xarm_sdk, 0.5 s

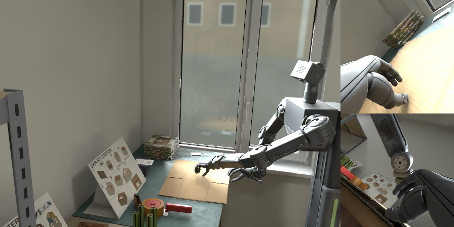R 406 -108 836, 84 31 -45, 42 16 89, 28, tips 13 19 105, 18 59 105, 3 59 105, -10 60 102, -23 62 92. L 580 -171 833, 25 -24 -94, -69 64 -34, 23, tips 12 -22 104, 18 -57 105, 3 -58 106, -10 -58 102, -23 -60 92. Base. Camera 802 1677 1714, -1 -96 -26, -100 1 2
right.set_servo_cartesian([406.0, -107.8, 835.6, 116.9, 0.0, 110.3])
right.set_gripper_position(296)
right.move_thumb(12.7, 18.7, 104.8)
right.move_index(17.6, 59.3, 105.2)
right.move_middle(3.4, 59.5, 105.0)
right.move_ring(-10.4, 60.2, 102.3)
right.move_little(-23.2, 61.7, 91.9)
left.set_servo_cartesian([580.2, -170.6, 833.2, -159.8, -0.4, -133.0])
left.set_gripper_position(245)
left.move_thumb(12.5, -21.8, 104.4)
left.move_index(17.6, -57.5, 105.2)
left.move_middle(3.5, -57.8, 105.5)
left.move_ring(-10.4, -57.9, 102.2)
left.move_little(-23.1, -59.9, 91.8)
base.move(0.0, 0.0, 0.0)

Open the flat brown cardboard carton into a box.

right.set_servo_cartesian([407.2, -108.3, 834.2, 116.9, 0.0, 110.2])
right.set_gripper_position(297)
right.move_thumb(12.2, 18.5, 103.9)
right.move_middle(3.4, 59.1, 105.0)
right.move_little(-23.1, 61.9, 91.9)
left.set_servo_cartesian([580.4, -170.4, 828.7, -159.6, 0.0, -133.0])
left.set_gripper_position(298)
left.move_thumb(12.5, -16.5, 105.2)
left.move_index(17.6, -58.0, 105.3)
left.move_middle(3.5, -58.0, 105.6)
left.move_ring(-10.5, -58.5, 102.3)
left.move_little(-23.1, -60.4, 91.5)
